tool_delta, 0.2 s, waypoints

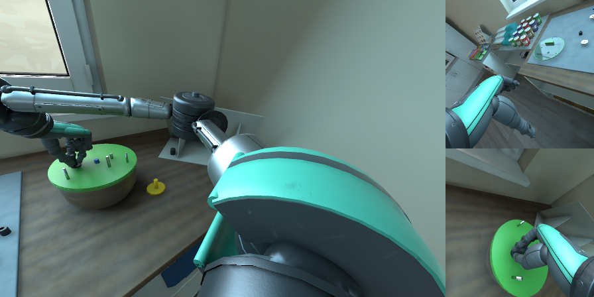R -353 334 356, 5 100 -1, 5 1 100, 0, tips 15 37 124, 24 50 126, 7 53 125, -10 42 58, -21 41 52. L -436 259 -380, 0 100 0, 99 0 16, 96, tips 15 12 123, 21 -106 124, 4 -106 125, -13 -107 122, -28 -104 102. Base. Head -69 28. Camera 471, 10 53 84, 98 -19 0

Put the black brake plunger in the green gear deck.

R500500501500500500499t500503499i500499499m500499499r500500500l500500500 L500500500 B500500500 E501500
